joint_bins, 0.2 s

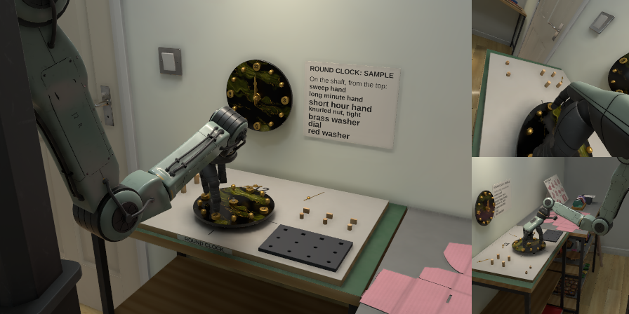R joints 27 9 99 30 -86 -52, 565 -119 926, 0 0 -100, 87 49 0, 61, tips 20 1 148, 19 110 150, 8 52 90, -13 48 80. Torso joints 768. Base. Camera -572 -467 1517, 90 22 -38, 23 -97 -2

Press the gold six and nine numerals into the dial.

128 128 123 128 133 125 135 128 128 128 128 128 128 128 128 128 128 128 128 128 128 128 128
